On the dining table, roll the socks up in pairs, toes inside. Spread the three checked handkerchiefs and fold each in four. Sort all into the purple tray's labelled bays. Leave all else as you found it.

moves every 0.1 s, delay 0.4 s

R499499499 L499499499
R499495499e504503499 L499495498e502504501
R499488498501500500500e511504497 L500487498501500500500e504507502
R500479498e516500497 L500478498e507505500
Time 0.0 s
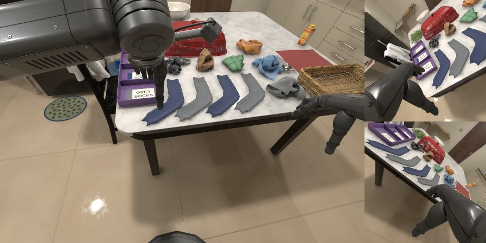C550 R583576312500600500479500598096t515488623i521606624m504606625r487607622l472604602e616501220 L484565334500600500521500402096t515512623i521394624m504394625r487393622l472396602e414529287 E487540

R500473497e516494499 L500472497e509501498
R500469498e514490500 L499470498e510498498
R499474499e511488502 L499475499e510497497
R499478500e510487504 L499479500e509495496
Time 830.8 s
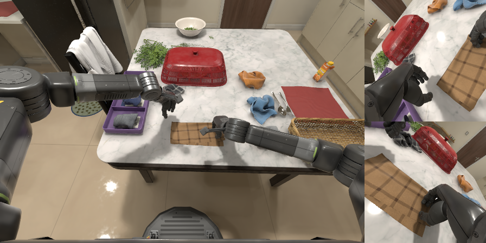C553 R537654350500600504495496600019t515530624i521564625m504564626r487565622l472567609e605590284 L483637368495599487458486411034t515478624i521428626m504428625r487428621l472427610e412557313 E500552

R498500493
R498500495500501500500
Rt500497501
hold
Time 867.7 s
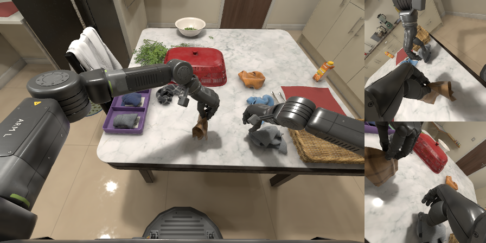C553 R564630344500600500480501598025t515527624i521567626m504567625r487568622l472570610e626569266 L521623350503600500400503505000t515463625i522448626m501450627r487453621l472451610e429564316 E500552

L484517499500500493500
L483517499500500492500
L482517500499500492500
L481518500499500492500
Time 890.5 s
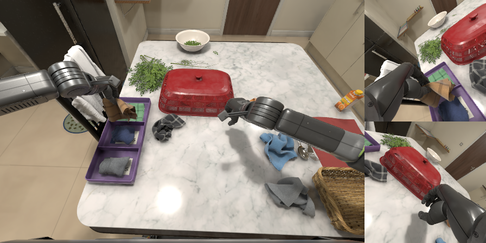C553 R545625349499599511490489599020t515529625i521564626m504565626r487565622l472567610e616581278 L432611365503600509499509400000t516462626i522447626m508448627r487452622l472451609e374552283 E500552

L501508524512500501500e508510509
L501508523511500500500e508511508
L500508522510500500500
L500509521509500501500
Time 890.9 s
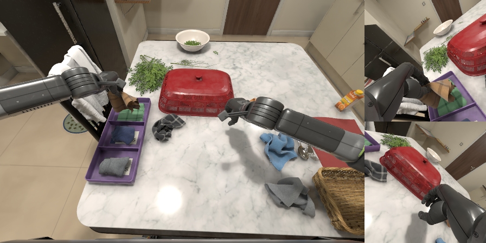C553 R545625349499599511490489599020t515529625i521564626m504565626r487565622l472567610e616581278 L433614378502597525499525403000t516462626i522447626m508448627r487452622l472451609e377557286 E500552

L500509521509500501500
L501510520509499500500
L501511519509499500500
L501512517509500501500
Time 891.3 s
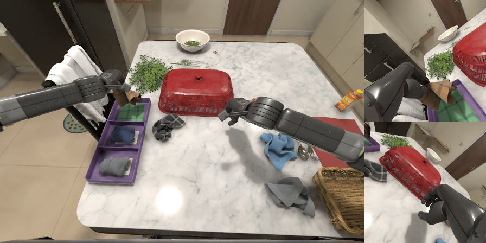C553 R545625349499599511490489599020t515529625i521564626m504565626r487565622l472567610e616581277 L433618388502592538498538408000t516462626i522447626m508448627r487452622l472451609e381562290 E500552

L500511515508500501500
L500507509505500500500
hold
L500498499501500500500
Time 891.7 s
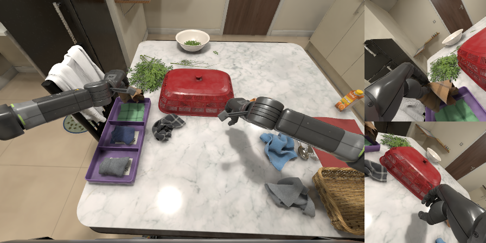C553 R545625348499599511490489599020t515529625i521564626m504565626r487565622l472567610e616581277 L433622396501588548499548412000t516462626i522448626m508448627r487452622l472451609e384568292 E500552

hold
hold
hold
L500502502504500500500
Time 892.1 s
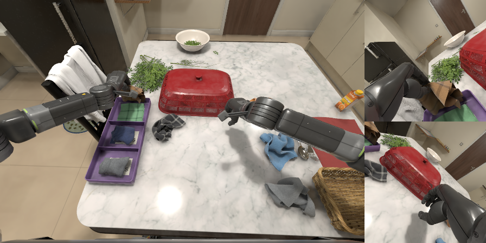C553 R545625348499599511490489599020t515529625i521564626m504565626r487565622l472567610e616581277 L433625399501585553499553415000t516462626i522448626m508448627r487452622l472451609e387573293 E500552

L500506504507500500500
L500509503508500500500e506516498
L499508502508499500500
L499508500509499500500
L500509498508500500500
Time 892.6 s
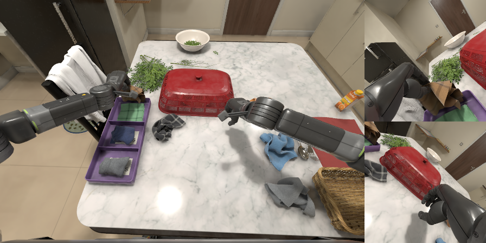C553 R545625348499599511490489599020t515529625i521564626m504565626r487565622l472567610e616581277 L433626400501583556499556417000t516462626i522448626m508448627r487452622l472451609e388576292 E500552

L501510495
L500510491501500500500
L499511487498500500500
L499511484497500500500
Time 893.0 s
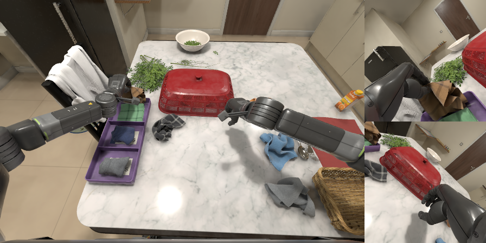C553 R545625348499599511490489599020t515529625i521564626m504565626r487565622l472567610e616581277 L433629402500577564499564423000t516462626i522448626m508448627r487452622l472451609e390581291 E500552

L500509483496500500500
L500508483495500500500
L500508483495500500500
L501507483494500500500
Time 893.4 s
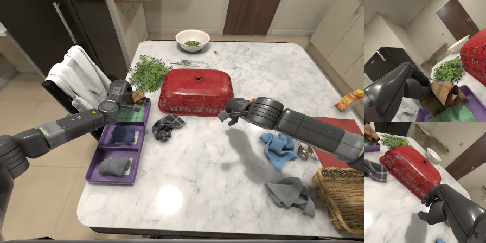C553 R545625348499599511490489599020t515529625i521564626m504565626r487565622l472567610e616581277 L433634399501575566499566425000t516462626i522448626m508448627r487452622l472451609e390585288 E500552

L500506483494500500500
L499505484494500500500e493492497
L500506483494500500500e493492497
L500505484494500500500
